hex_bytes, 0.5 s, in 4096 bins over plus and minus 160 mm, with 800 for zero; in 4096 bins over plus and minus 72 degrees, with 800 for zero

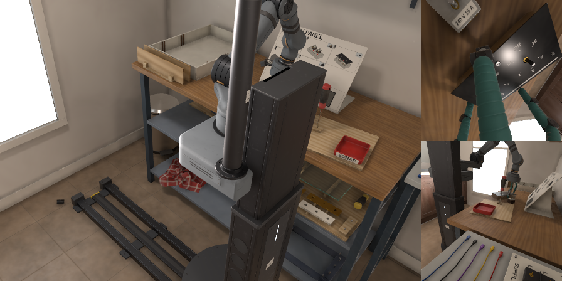R 300 854 1412, -18 98 -4, 17 -1 -99, 128. Base. Camera 1745, 3 60 80, 100 -5 0

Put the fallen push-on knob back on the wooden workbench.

83E7F967F80A76F7F5000800800800
